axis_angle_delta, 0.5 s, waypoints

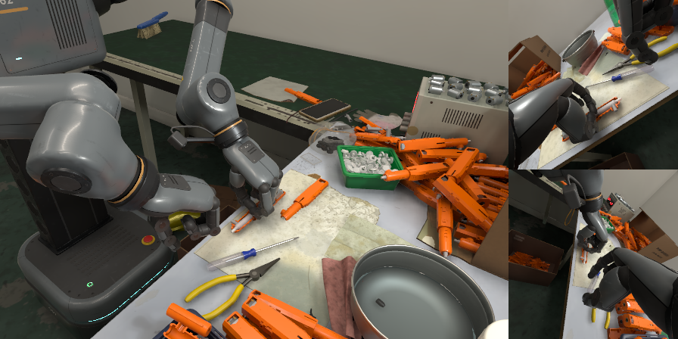R 675 -143 817, 0 3 -100, 40 92 3, 17, tips 17 23 123, 26 69 125, 6 44 75, -13 40 67. L 688 6 762, 4 0 -100, -100 0 -4, 0, tips 17 -41 107, 24 -50 108, 6 -45 63, -14 -43 56. Camera 956 -388 1192, -46 67 -57, 82 58 2

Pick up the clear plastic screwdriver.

right position: 0.0 0.0 0.0; gripper: 1.7; thumb: 0.0 0.0 0.0; index: 0.0 0.0 0.0; middle: 0.0 0.0 0.0; ring: 0.0 0.0 0.0
left position: 0.0 0.0 0.7; gripper: 0.1; thumb: 0.2 -0.3 -0.1; index: 0.0 0.3 -0.1; middle: 0.0 -0.1 -0.1; ring: 0.0 -0.1 -0.1
